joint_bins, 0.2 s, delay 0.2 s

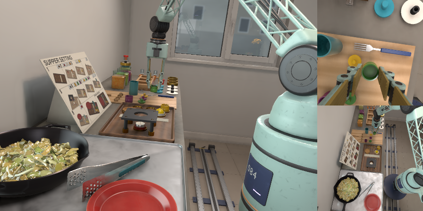R joints 68 45 92 -1 42 36, 343 -795 94, 0 -2 -100, -97 24 -1, 42. Torso joints 145. Base. Camera 596 599 385, -20 -94 -28, -98 18 9

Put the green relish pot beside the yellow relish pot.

121 120 148 128 116 135 54 128 128 128 128
